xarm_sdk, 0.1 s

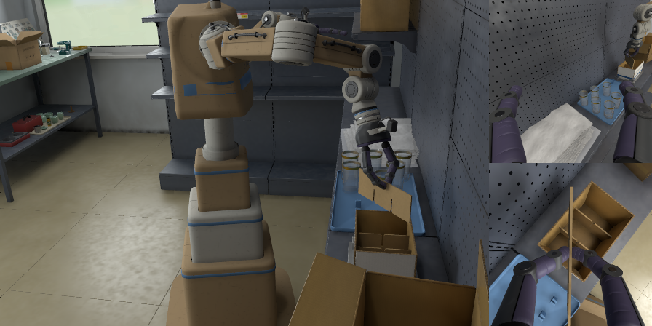R 397 -562 199, 16 -46 -87, -93 -37 3, 0, tips 0 -7 145, 0 6 146. L 420 204 425, 54 -83 -13, -84 -53 -11, 126, tips 0 75 146, 0 -74 147. Base. Camera 30 -1646 723, 3 92 -38, 100 -5 -5
right.set_servo_cartesian([397.5, -562.2, 198.9, 178.3, -29.1, -67.5])
right.set_gripper_position(0)
right.move_thumb(0.0, -7.0, 144.7)
right.move_index(0.0, 6.0, 145.7)
left.set_servo_cartesian([419.9, 204.1, 425.1, -141.7, -80.2, -95.7])
left.set_gripper_position(850)
left.move_thumb(0.0, 74.6, 146.0)
left.move_index(0.0, -74.1, 146.5)
base.move(0.0, 0.0, 0.0)

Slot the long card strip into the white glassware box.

right.set_servo_cartesian([388.8, -595.6, 198.3, 177.7, -29.3, -77.0])
right.set_gripper_position(1)
right.move_thumb(0.0, 13.1, 132.9)
right.move_index(0.0, -24.6, 125.6)
left.set_servo_cartesian([419.9, 204.2, 425.1, -141.5, -80.2, -95.9])
base.move(0.2, -0.1, 0.0)
